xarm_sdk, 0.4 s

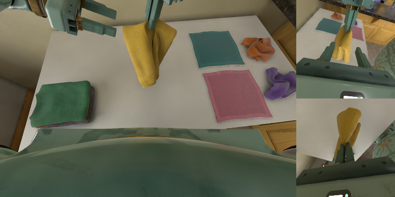R 450 -6 1083, -3 20 -98, -75 -65 -11, 4. L 439 98 1090, 9 -90 -42, -99 -11 1, 60. Base. Head 0 69. Camera 145 0 1290, 36 0 -93, 0 -100 0
right.set_servo_cartesian([450.0, -6.1, 1083.2, -173.7, 9.9, -48.0])
right.set_gripper_position(32)
left.set_servo_cartesian([439.4, 97.8, 1090.3, 178.3, -65.2, -82.4])
left.set_gripper_position(460)
base.move(0.0, 0.0, 0.0)
head.move(0.1, 68.8)

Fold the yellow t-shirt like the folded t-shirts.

right.set_servo_cartesian([450.2, -5.9, 1083.6, -173.7, 9.9, -47.8])
right.set_gripper_position(0)
left.set_servo_cartesian([439.2, 96.0, 1089.0, 178.3, -65.1, -82.4])
